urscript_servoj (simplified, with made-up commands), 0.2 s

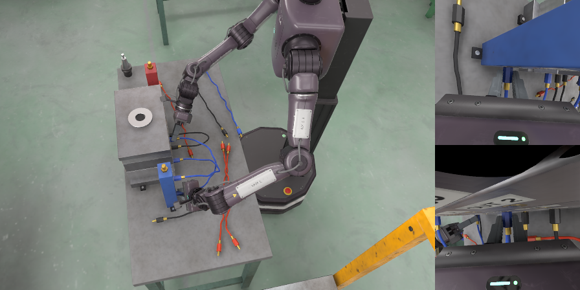R joints 35 -6 -53 62 -36 -32 89, 502 234 130, 28 66 -70, 20 -75 -62, 16. L joints -6 49 8 68 -61 3 75, 455 454 66, 53 -42 -74, 19 -79 58, 16. Torso joints 754. Base. Camera 304 1027 1348, 1 -53 -85, -100 -4 1
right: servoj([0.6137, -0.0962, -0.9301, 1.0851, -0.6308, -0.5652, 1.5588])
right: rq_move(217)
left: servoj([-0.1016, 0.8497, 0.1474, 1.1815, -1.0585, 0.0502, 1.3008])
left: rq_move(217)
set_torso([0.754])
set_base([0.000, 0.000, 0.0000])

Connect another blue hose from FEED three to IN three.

right: servoj([0.6500, -0.1335, -0.9309, 0.9917, -0.5656, -0.5177, 1.5213])
right: rq_move(254)
left: servoj([-0.0388, 0.8366, 0.1161, 1.1376, -1.0208, 0.0428, 1.2874])
left: rq_move(254)
